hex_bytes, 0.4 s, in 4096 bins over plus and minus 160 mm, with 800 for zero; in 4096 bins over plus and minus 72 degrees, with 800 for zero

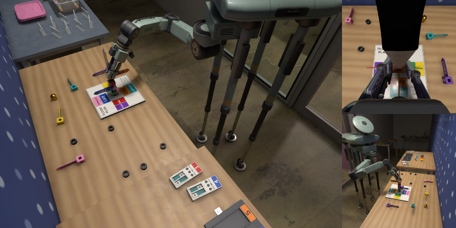R -314 776 947, -49 82 -29, -51 0 86, 31. Base. Camera 944, 0 76 65, 100 0 0

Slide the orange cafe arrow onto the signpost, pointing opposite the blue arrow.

7C780884B80080080098E800800800
